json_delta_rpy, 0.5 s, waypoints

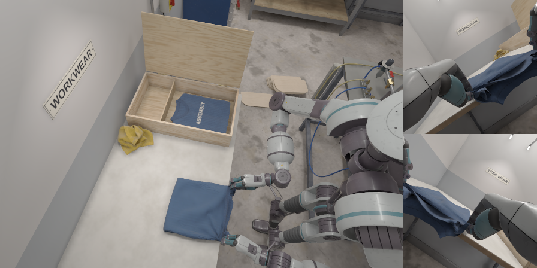R 414 -22 891, 63 11 -77, 76 12 64, 0, tips 19 54 151, 26 69 154, 6 65 153. L 415 250 892, 63 -12 -77, -75 13 -64, 0, tips 19 -51 151, 25 -70 154, 6 -66 153. Base. Camera 572 498 2146, 5 -54 -84, -98 -19 6

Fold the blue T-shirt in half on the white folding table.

{"right": {"position": {"x": -0.6, "y": -1.2, "z": -1.3}, "rotation": {"roll": 1.3, "pitch": -6.0, "yaw": -0.6}, "thumb": {"thumb_x": 6.3, "thumb_y": 27.3, "thumb_z": -12.6}, "index": {"index_x": 3.2, "index_y": -22.7, "index_z": -10.0}, "middle": {"middle_x": 0.5, "middle_y": -8.5, "middle_z": -4.5}}, "left": {"position": {"x": -0.9, "y": 0.5, "z": -1.4}, "rotation": {"roll": -1.3, "pitch": -6.3, "yaw": 0.1}, "thumb": {"thumb_x": 6.0, "thumb_y": -29.1, "thumb_z": -13.2}, "index": {"index_x": 3.4, "index_y": 22.3, "index_z": -9.2}, "middle": {"middle_x": 0.5, "middle_y": 8.0, "middle_z": -4.6}}, "base": {"forward": 0.2, "left": 0.0, "turn_left": 0.0}}
